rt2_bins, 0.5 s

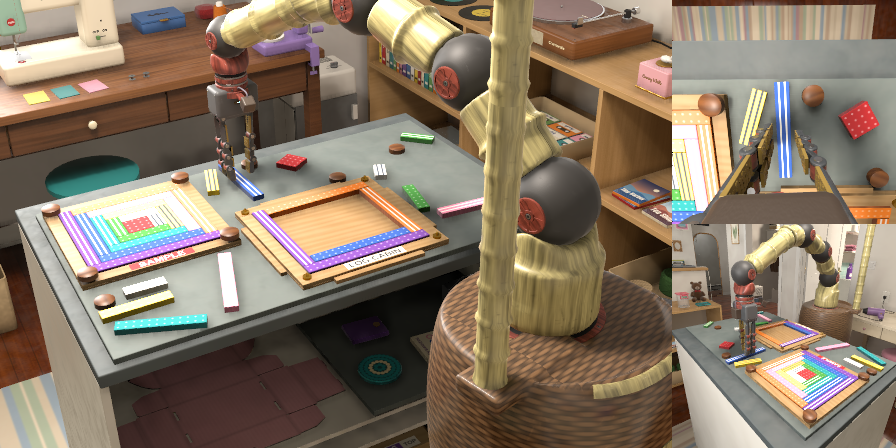R 800 36 54, 0 0 -100, -17 -99 0, 35. Base. Camera -697 990 920, 68 -54 -50, -64 -77 -3

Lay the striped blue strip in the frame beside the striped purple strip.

0 127 129 123 128 128 128 188 128 128 128
